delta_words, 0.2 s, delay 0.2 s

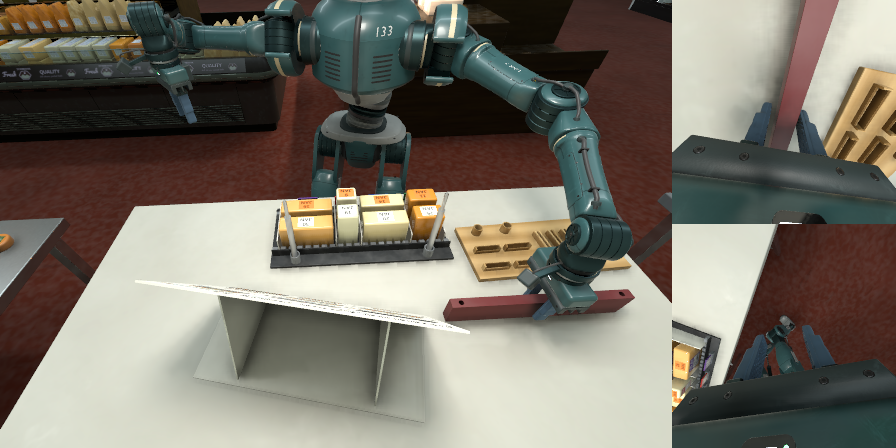R -399 364 747, 1 100 0, -67 1 75, 49. L 392 561 296, 1 100 0, -5 0 100, 34. Base. Camera 595, -1 73 69, 100 2 0

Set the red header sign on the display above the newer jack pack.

R right 0 L right 1 up 1 close 4 B500500500
